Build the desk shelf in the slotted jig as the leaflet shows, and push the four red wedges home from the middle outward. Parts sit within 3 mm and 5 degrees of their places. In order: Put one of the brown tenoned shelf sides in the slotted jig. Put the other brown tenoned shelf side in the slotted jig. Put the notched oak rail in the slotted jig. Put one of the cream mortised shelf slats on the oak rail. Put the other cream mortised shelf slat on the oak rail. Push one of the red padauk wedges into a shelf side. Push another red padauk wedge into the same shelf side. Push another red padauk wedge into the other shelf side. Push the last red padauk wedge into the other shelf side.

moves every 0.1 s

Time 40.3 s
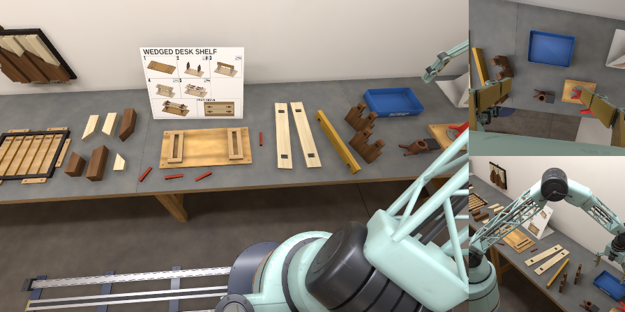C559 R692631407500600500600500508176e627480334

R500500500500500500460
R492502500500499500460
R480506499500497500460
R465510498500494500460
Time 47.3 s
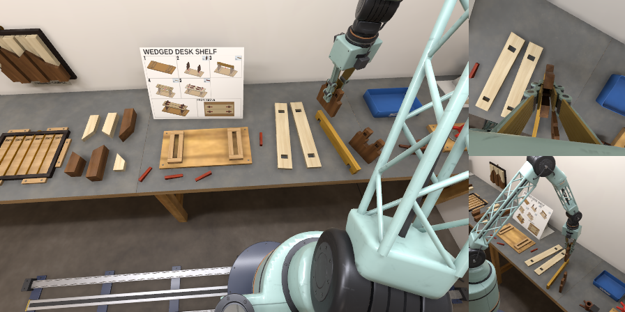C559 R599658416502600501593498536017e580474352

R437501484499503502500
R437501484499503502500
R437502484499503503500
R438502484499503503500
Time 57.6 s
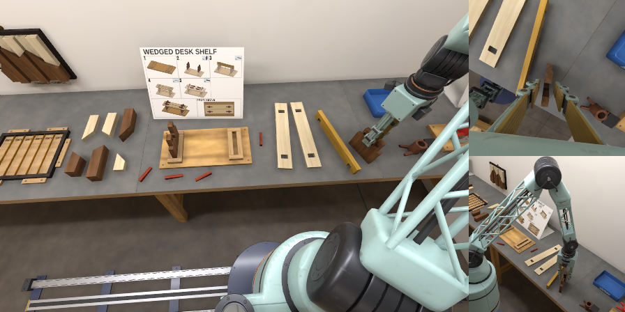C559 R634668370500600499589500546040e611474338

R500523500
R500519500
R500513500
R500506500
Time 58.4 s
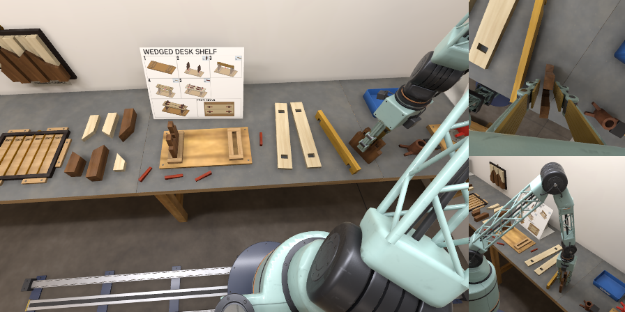C559 R634678370501600500589499546035e615480344

hold
hold
hold
hold
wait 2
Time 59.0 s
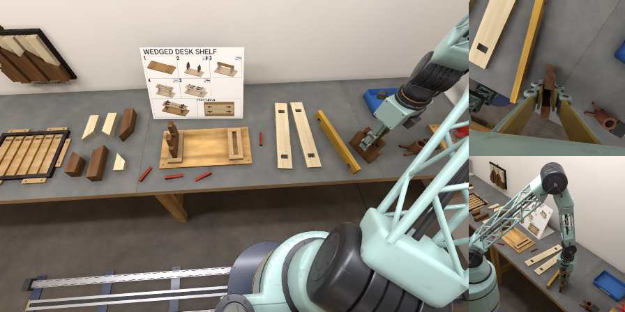C559 R634678370501600500589499546017e615480344

R500485500
R499470500
R491459499
R482460501500501500500
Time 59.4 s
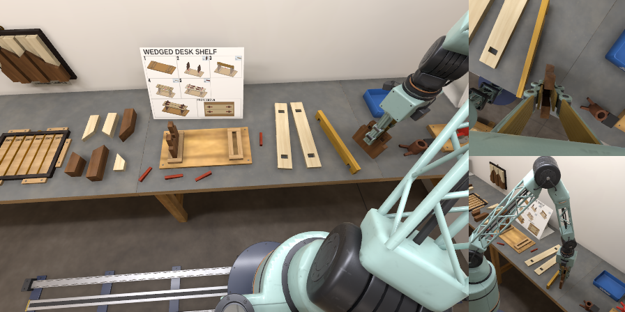C559 R631666370501600501589498546017e609472336

R463468503499503500500
R447478503499504501500
R436491505499504501500
R433498504500505502500
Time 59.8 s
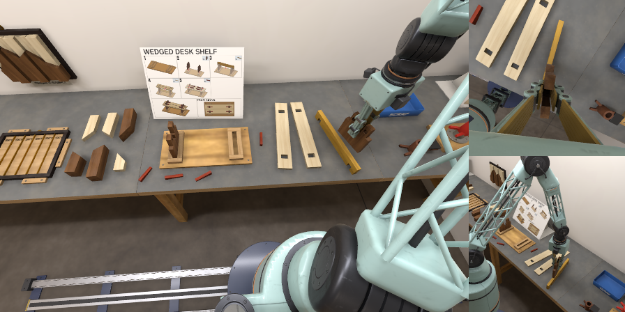C559 R613658371503600500591497542017e592463333

R431502504500506502500
R432503504500506503500
R432503504500506503500
R432503503500507503500
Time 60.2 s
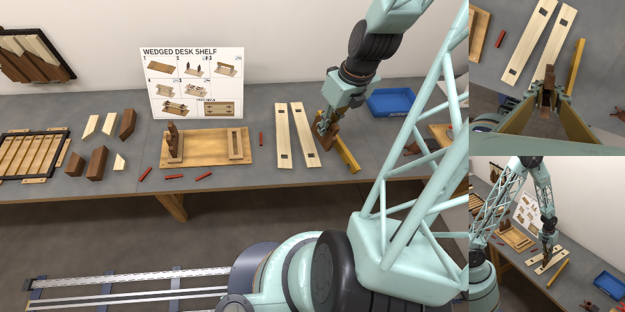C559 R581659373504600500595496532017e573462337

R432504503500507503500
R434504504500507503500
R435504503500508504500
R434504503500509504500
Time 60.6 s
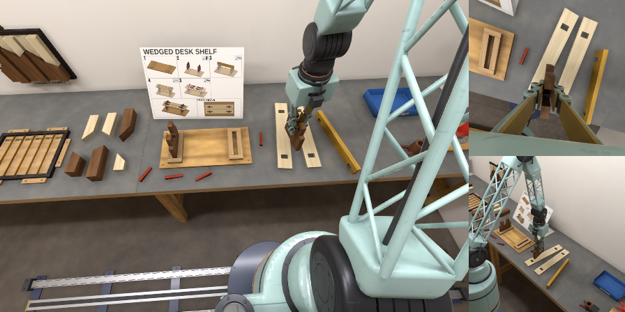C559 R554660375503600500597497524017e554462340

R433504503500509503500
R432504504499508503500
R432504503500506503500
R433504503500506504500
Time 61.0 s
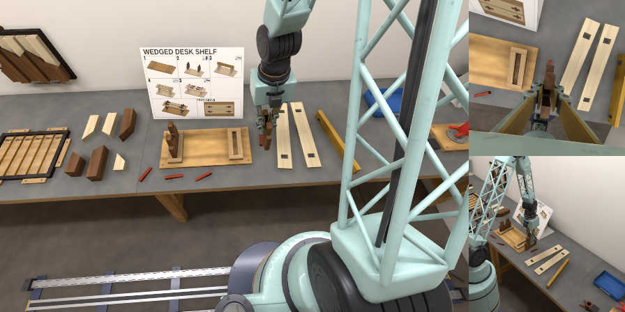C559 R526661376504600500599496513017e533464341

R438506503500505504500
R445507503500504503500
R455510502
R464512502500502503500
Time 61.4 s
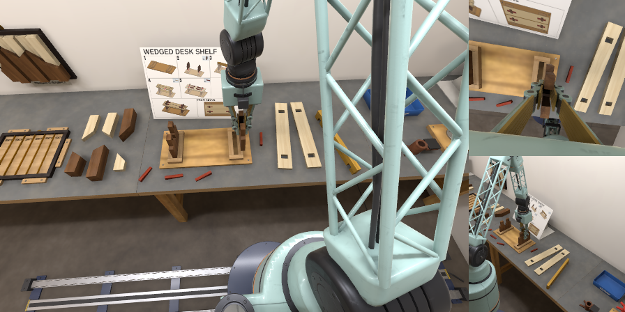C559 R507664377503600500600497509017e517467342

R478515501
R489515501
R496510500
R499505500
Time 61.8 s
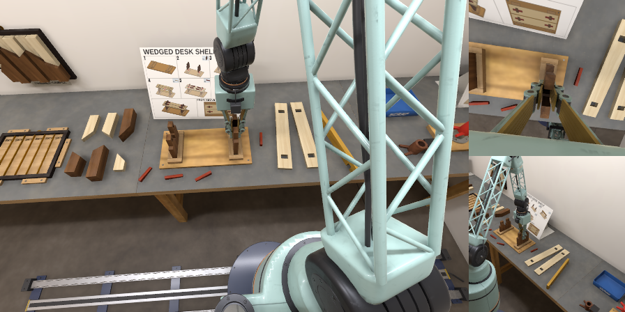C559 R500669377501600500600499507017e513472345

hold
hold
hold
R500500500
R500501500
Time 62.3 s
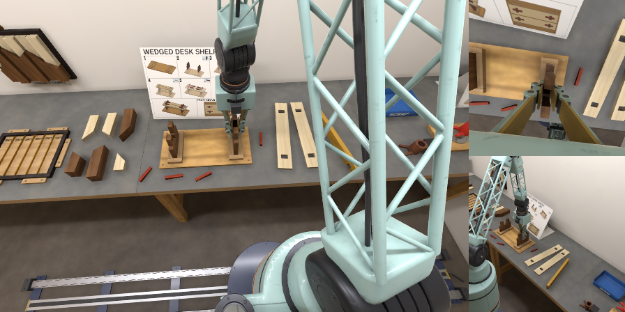C559 R500670377501600500600499507017e513472346

R500503500
R500504500
R500504500
R500504500
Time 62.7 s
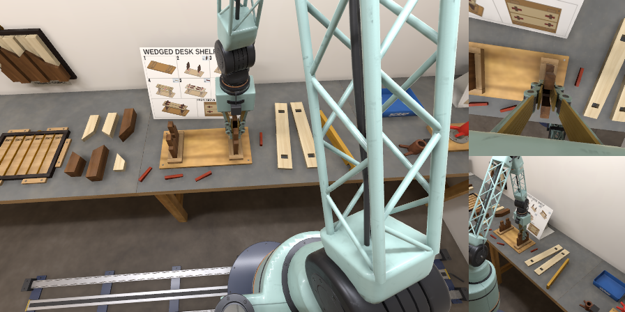C559 R500671377501600500600499507017e512473347

R500504500
R500505500
R500506499
R500506500
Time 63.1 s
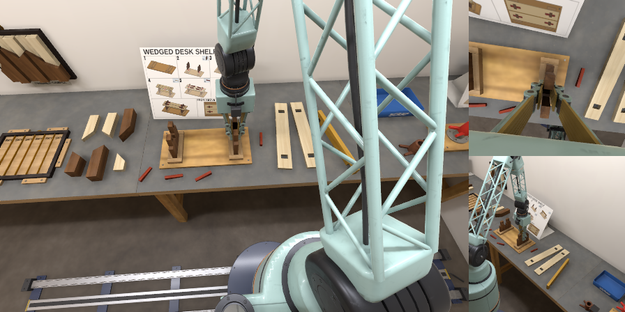C559 R500673377501600500600499507017e511475349

R500505500
R500505500
hold
hold
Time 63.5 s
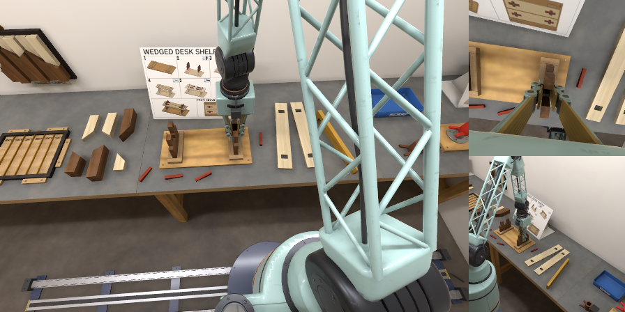C559 R500675377501600500600499507017e511476350

R500501499500500500518
hold
hold
R500501500
